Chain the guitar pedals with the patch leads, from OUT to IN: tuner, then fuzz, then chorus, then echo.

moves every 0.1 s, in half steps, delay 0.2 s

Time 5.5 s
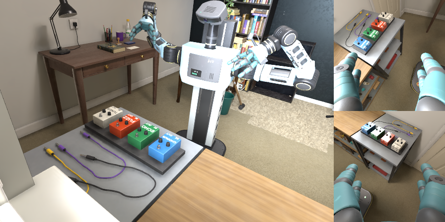C530 R465565552491564423401490503112t519434631i519566631m481566631r481434631e476585646 L571571468423564496508515599112t519566631i519434631m481434631r481566631e667587491

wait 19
R501498499499500499500
R507496490494498492500
R518490476487498476500
R533480459477496455500
R545466444468494431500e482506493
R555446431458494404500e476506487
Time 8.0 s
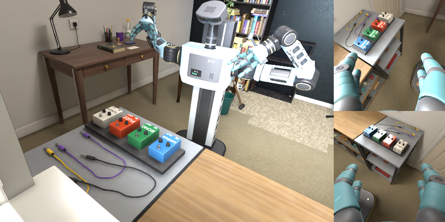C530 R467564549498560420400500503112t519434631i519566631m481566631r481434631e475585645 L571572467423564496508515599112t519566631i519434631m481434631r481566631e667587491

R555424425455496375500e475504486
R545400424454496346500
R517380426458498316500
R473370428465498289500
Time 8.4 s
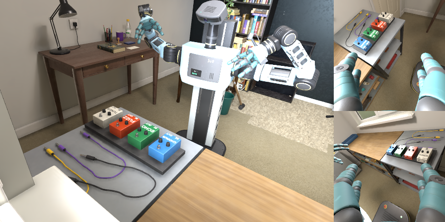C530 R477553537528533410417555494112t519434631i519566631m481566631r481434631e471586643 L571572467423564496508515599112t519566631i519434631m481434631r481566631e667587491

R417378428476500264500
R356412423488500241500e451518465
R301466416496500224500
R265538409503500212500
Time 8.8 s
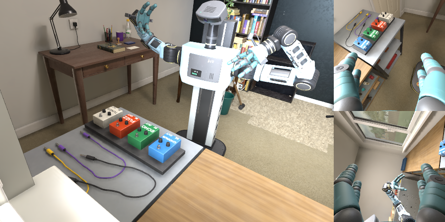C530 R469533525534476409519596482112t519434631i519566631m481566631r481434631e464587639 L571572467423564496508515599112t519566631i519434631m481434631r481566631e667587491

R258614402508502207500
R284688396512508206500
R336748398519518213500
R405780408525530227500e435510412 Le501500499
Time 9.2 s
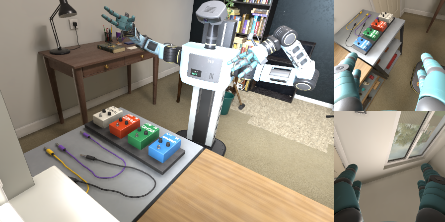C530 R432542511480467408597484484112t519434631i519566631m481566631r481434631e455591630 L571572467423564496508515599112t519566631i519434631m481434631r481566631e667587491

R472774424532542251500e435500404
R523728443537554285500e441488392
R552666465540562325500e445470388
R559606486541568363500 L503498503
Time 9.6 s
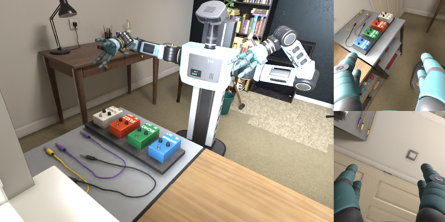C530 R420585497459531414499406467112t519434631i519566631m481566631r481434631e445592617 L571572467423564496508515599112t519566631i519434631m481434631r481566631e667587491

R557564506540572395500
R545534523538572422500e480454415
R535516533535568445500e496422439
R523502537531560463500e503422458
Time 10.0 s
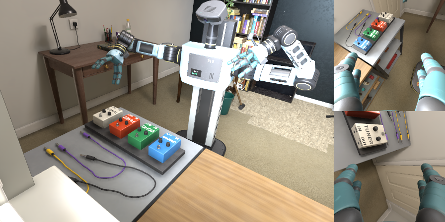C530 R428600496467572439431438464112t519434631i519566631m481566631r481434631e440586601 L571571467423564496508515599112t519566631i519434631m481434631r481566631e667586491

R513494538524550476500e509430475
R506492531518536484500
R503494520
hold
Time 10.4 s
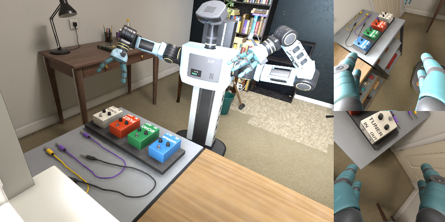C530 R432601502467585460413456478112t519434631i519566631m481566631r481434631e440576596 L571571467423564496508515599112t519566631i519434631m481434631r481566631e667587491

R501498504501504499500
hold
hold
R501498501
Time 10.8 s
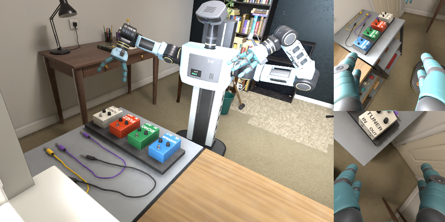C530 R432600503467587463411458481112t519434631i519566631m481566631r481434631e440575596 L571571467423564496508515599112t519566631i519434631m481434631r481566631e667587491

hold
hold
hold
R503498503
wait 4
L497504497497500497500
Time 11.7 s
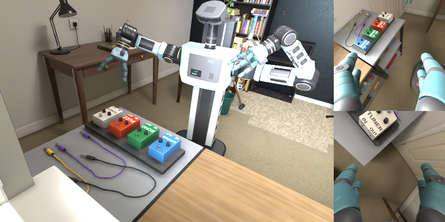C530 R432600503467587463411458481112t519434631i519566631m481566631r481434631e440575596 L571571467423564496508515599112t519566631i519434631m481434631r481566631e667587491

L483522480490504490500
L460548455479510479500e458496452
L434580428463516460500e432490426
L410606409446524443500e403474411
L398618404434528428500e383462408
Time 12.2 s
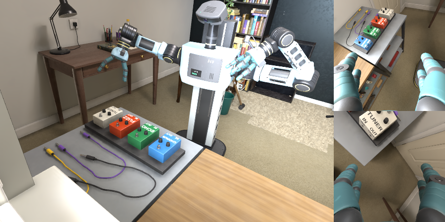C530 R432600503467587463411458481112t519434631i519566631m481566631r481434631e440575595 L567577462429570494513522597112t519566631i519434631m481434631r481566631e662587485

L403614408424530421500e371450419
R500498503 L420592419424526423500e383448439
L442562439435520438500e403456459
L466534460456512459500e438468477
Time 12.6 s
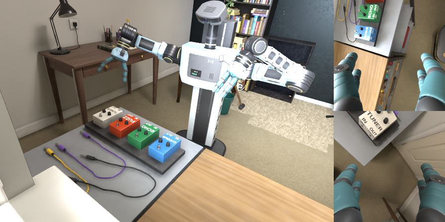C530 R432600503467587464411458481112t519434631i519566631m481566631r481434631e440575596 L552596447457587475541544580112t519566631i519434631m481434631r481566631e644580472

Le467482490
L496504493489502491500
hold
hold
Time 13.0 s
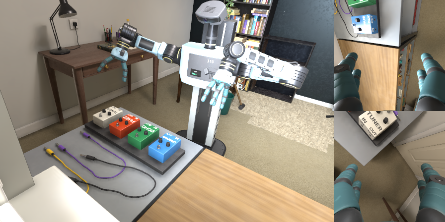C530 R432600503467587463411458481112t519434631i519566631m481566631r481434631e440575596 L548600441471587460553549569112t519566631i519434631m481434631r481566631e636576469

hold
hold
hold
hold
L503498503
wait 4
B500496505
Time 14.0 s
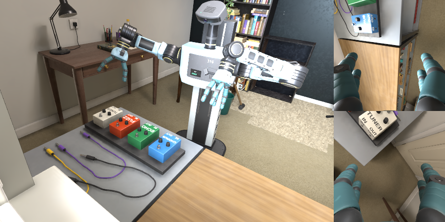C530 R432600503467587463411458481112t519434631i519566631m481566631r481434631e440575596 L548600441472587459553549569112t519566631i519434631m481434631r481566631e636576469

B499489513
B499480523
B499471532
B499463540
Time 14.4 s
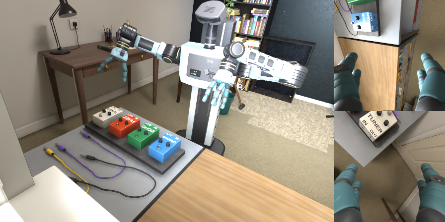C530 R431600500468587462412458478112t519434631i519566631m481566631r481434631e436575593 L550600442473587459551550570112t519566631i519434631m481434631r481566631e636576474

B499457549
B499450556
B499444563
B500439569
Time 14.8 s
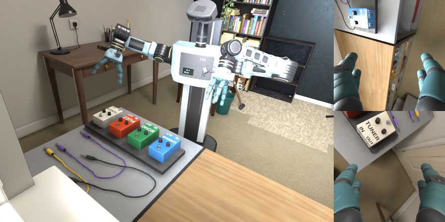C530 R427600490473587458416458466112t519434631i519566631m481566631r481434631e419575583 L552600449479587455541550577112t519566631i519434631m481434631r481566631e633576492

B500435574
L500500500 B501432577
B501429580
B501428582
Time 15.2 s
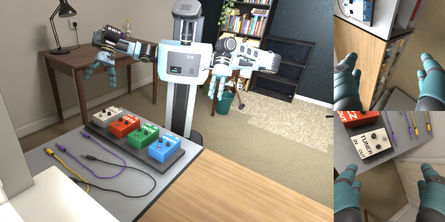C530 R422600474483587454425458450112t519434631i519566631m481566631r481434631e396575563 L553600460489587452524550584112t519566631i519434631m481434631r481566631e625576519

B500428582
B500429581
B500430579
B500433576
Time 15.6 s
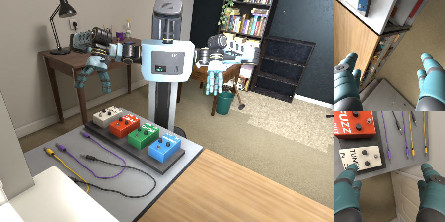C530 R422600455494587451439458433112t519434631i519566631m481566631r481434631e376575535 L553600472500587450504550587112t519566631i519434631m481434631r481566631e608576546

B500437572
B500441567
B500446560
B499453553
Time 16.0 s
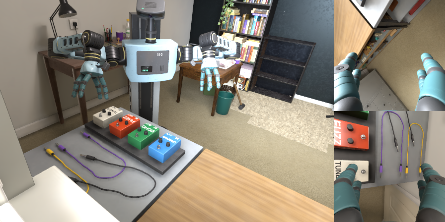C530 R426600438505587451454458422112t519434631i519566631m481566631r481434631e364575506 L550600482511587452485550586112t519566631i519434631m481434631r481566631e589576566

B499460545
B499467537
B499475529
B499483519
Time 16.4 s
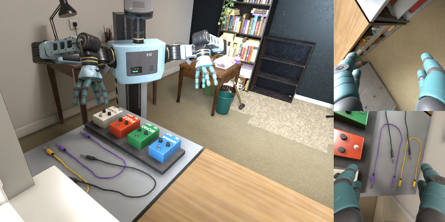C530 R430600428511587452465458416112t519434631i519566631m481566631r481434631e359575487 L547600489517587454474550583112t519566631i519434631m481434631r481566631e574576577

B500492509
hold
hold
hold
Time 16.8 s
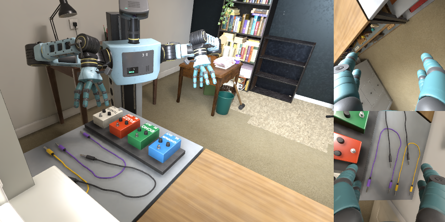C530 R432600425513587452468458415112t519434631i519566631m481566631r481434631e358575482 L546600490519587454471549582112t519566631i519434631m481434631r481566631e570576580

hold
R503518476506500501500t500502500i500498500m500498500r500502500 L474500490500502508500t500498500i500503500m500503500r500498500
R509538449509498504500t500512500i500488500m500488500r500512500 L448502478502504517500t500488500i500512500m500512500r500488500
R517566414513498505500t500512500r500512500 L416506463505508534500t500488500i500512500m500512500r500488500
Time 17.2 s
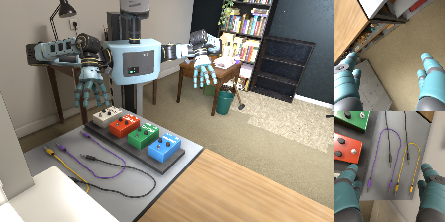C530 R432600425513587453468458415112t519435631i519565631m481565631r481434631e358575482 L546600490518587454470549582112t519565631i519435631m481435631r481566631e570576579

R520586392513496507500t500511500i500489500m500489500r500511500 L392508451508512547500t500489500i500511500m500511500r500489500
R520606386521496509500t500511500i500490500m500489500r500511500 L375510445509514559500t500489500i500511500m500511500r500489500
R517616395532496511500t500511496i500489498m500489498r500511498e605496442 L369510444510516566500t500489496i500511498m500511498r500489498
R514616421550496515500t500511491i500489494m500489494r500511494 L367510443511516570500t500489491i500511493m500511493r500489494
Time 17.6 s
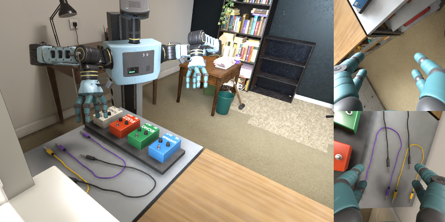C530 R435612410510591461471465411086t519450631i519552632m481552632r481448632e367573475 L531601483498590457465540585085t519550631i519449631m481449631r481552631e567577570

R509610449560496518500t500516483i500488487m500488487r500512487 L369510444508518574500t500484483i500513486m500513486r500487487
R508600475554496514500t500514485i500484483m500484483r500516483 L370510442508518576500t500486484i500516483m500516483r500484483e469548427
R506590491543498510500t500511488i500487485m500487485r500513485 L368512441508518576500t500489488i500513486m500513486r500487485
R504562501t500509493i500490489m500490489r500510489 L368514441507516571500t500491493i500509490m500509490r500491489
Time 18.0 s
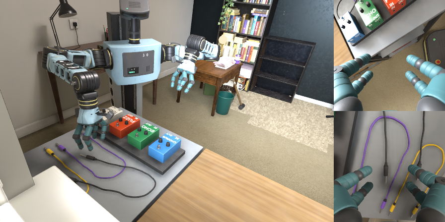C530 R436630400502599489475490404050t519469616i519536621m481535621r481465621e387575466 L509603474461585464462520590049t519531616i519465620m481465620r481535621e563583558

R502534502512500503500t500508496i500491493m500492493r500508493 L369516444504514564500t500492497i500508494m500508494r500492494
Rt500503499i500492497m500492497r500508497 L388524452503510552500t500497499i500508497m500508497r500492497
Rt500503500i500497499m500497499r500503499 L413528466502506537500t500497499i500503498m500502498r500497498
Rt500501499i500499499m500499499r500501499 L447524480501504523500t500499500i500501499m500501499r500498499
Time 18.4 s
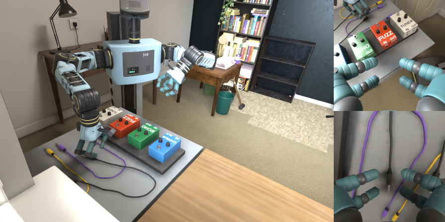C530 R436638400500600500475500403028t519478609i519523610m481523610r481477610e394579464 L489605465431567472465504594029t519522609i519477610m481477610r481523610e556591547

R501498504t500504498i500495497m500496497r500504497 L473514492t500497499i500504498m500504498r500496498
Rt500501500i500499500m500499500r500501500 L490504498499500506500t500499500i500501500m500501500r500499500
Rt500503499i500495498m500495498r500505498 Lt500497498i500505497m500505497r500495497
Rt500499501i500500501m500500501r500500501 Lt500500501i500500501m500501501r500500501
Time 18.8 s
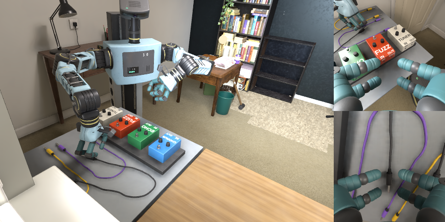C530 R437639400500600500476500403022t519481608i519520608m481520608r481480608e394579464 L482608462425560473467500594023t519519609i519480608m481480608r481520608e553596544

Rm500500501r500500501 Lt500501501i500500501m500500501r500500501
R500502502
R497514503500502500500
R495530503500504500500
R495544503500506500500
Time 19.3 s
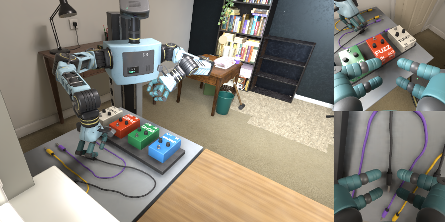C530 R436639400500600500475500403023t519480609i519519609m481520609r481480609e394579464 L482608462425560473466500594023t519520609i519480609m481481609r481519609e553596544

R495552503500506500500
R497552503500506500500
R497546503500506500500t500505500i500495500m500495500r500505500
R499530504
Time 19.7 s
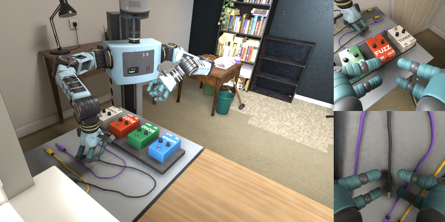C530 R436648400500600500472500404023t519481609i519519609m481520609r481481609e394582464 L482608462425560473466500594023t519520609i519480609m481480609r481520609e553596544

Rt500505500i500495500m500495500r500505500
Rt500505500i500495500m500495500r500505500
R498510502t500505500i500496500m500496500r500504500
R498510500t500504501i500496501m500501501r500500501
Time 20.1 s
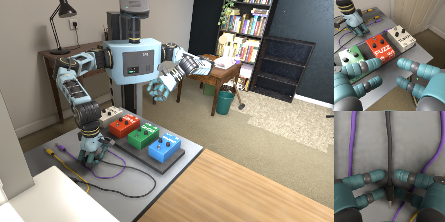C530 R436650400500600500471500404011t519487608i519514608m481514608r481486608e394584463 L482608462425560473466500594023t519520609i519480609m481480609r481520609e553596544

Rt500504501i500496501r500499501
Rt500504501i500496501
R500508502t500504501i500496501
R500500502t500500501i500500501m500500501
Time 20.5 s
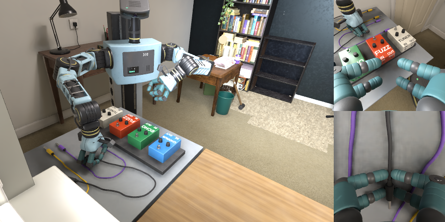C530 R436650400500600500471500404001t519492609i519510609m481514608r481487608e394584463 L482608462425560473466500594023t519520609i519480609m481480609r481520609e553596544

R498492502t500505496i500491494m500491495r500509495
R498480502t500510491i500484486m500483487r500517487
R500466502t500514487i500480480m500479481r500520481
R499448504i500480480r500519482
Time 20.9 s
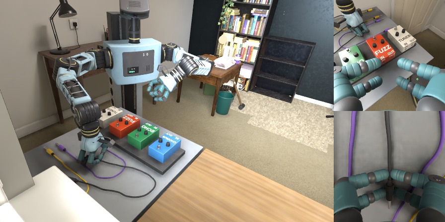C530 R436649400500600500471500404000t519492609i519509609m481512608r481489608e393583463 L482608462425560473466500594023t519520609i519480609m481480609r481520609e553596544

R501444504i500481481e507476504
R499456504m500481482r500518483
R502474502
hold
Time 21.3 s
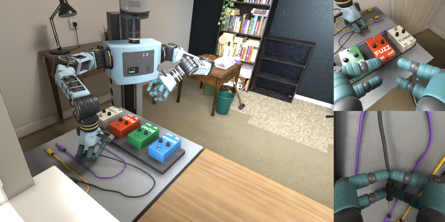C530 R435642400500600500471500404000t519493608i519508608m481512608r481489607e393580464 L482608462425560473466500594023t519520609i519480609m481480609r481520609e553596544

R500494502
hold
Rt500513489
hold
hold
